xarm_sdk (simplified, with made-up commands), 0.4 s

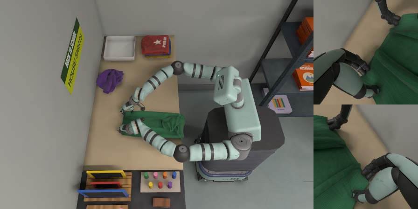R 762 -83 815, 1 0 -100, 98 19 1, 34, tips 12 16 104, 18 62 105, 3 63 105. L 767 59 815, 0 0 -100, -95 32 -1, 34, tips 13 -16 104, 18 -63 105, 3 -62 105. Base. Camera 555 647 2129, 1 -52 -86, -100 0 -1
right.set_servo_cartesian([761.9, -82.5, 815.3, 179.7, 0.1, 101.2])
right.set_gripper_position(363)
right.move_thumb(12.4, 15.7, 103.9)
right.move_index(17.7, 62.5, 105.1)
right.move_middle(3.3, 63.0, 105.1)
left.set_servo_cartesian([766.7, 59.0, 815.2, -179.7, -0.1, -108.8])
left.set_gripper_position(357)
left.move_thumb(12.7, -16.0, 104.4)
left.move_index(17.5, -62.5, 105.2)
left.move_middle(3.1, -62.4, 105.3)
base.move(0.0, 0.0, 0.0)

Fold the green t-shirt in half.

right.set_servo_cartesian([760.7, -83.4, 812.4, 179.8, 0.2, 101.2])
right.set_gripper_position(264)
right.move_thumb(12.4, 19.7, 103.9)
right.move_index(17.7, 57.3, 105.1)
right.move_middle(3.4, 56.0, 105.1)
left.set_servo_cartesian([764.3, 60.4, 811.3, -180.1, 0.0, -108.8])
left.set_gripper_position(245)
left.move_thumb(12.7, -21.0, 104.4)
left.move_index(17.5, -57.5, 105.2)
left.move_middle(3.2, -56.0, 105.1)
base.move(0.1, 0.1, 0.0)
